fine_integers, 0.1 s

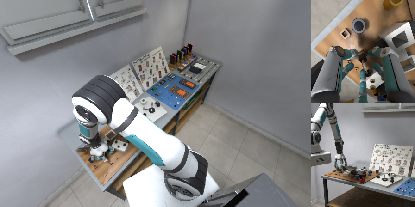R 435 293 63, -1 0 -100, 36 -93 0, 52, tips 0 -34 146, 32 -10 147, 20 28 147, -20 28 147, -32 -10 147. Base. Camera 11 152 904, 58 -32 -75, -48 -88 0
43520,29328,6274,-30876,-5721,87,5203,0,-3406,14634,3233,-1004,14655,1999,2754,14667,-1976,2762,14662,-3215,-1030,14657,0,0,0

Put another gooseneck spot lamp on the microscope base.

43477,29379,5164,-30861,-5719,39,5201,0,-3383,14560,3270,-1004,14666,2016,2786,14677,-2009,2706,14670,-3184,-1028,14667,-17,15,0
